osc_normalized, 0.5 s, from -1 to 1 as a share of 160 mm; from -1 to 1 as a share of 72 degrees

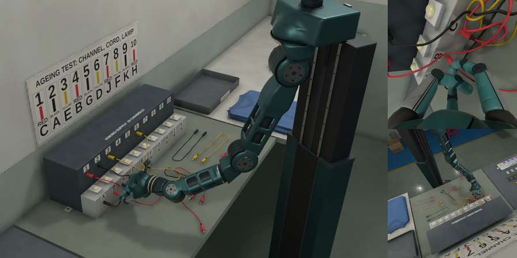R 499 -324 836, 39 -64 -66, -34 56 -76, 14, tips 0 29 105, 8 4 151, -7 4 150. Base. Camera 996 1005 2009, -43 -73 -53, -87 50 3

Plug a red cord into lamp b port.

[-0.034, 0.049, -0.004, 0.000, 0.000, 0.000, 1.00, 0.000, 0.000, 0.000, 0.000, 0.000, 0.000, 0.000, 0.000, 0.000, 0.001, 0.000, -0.001]
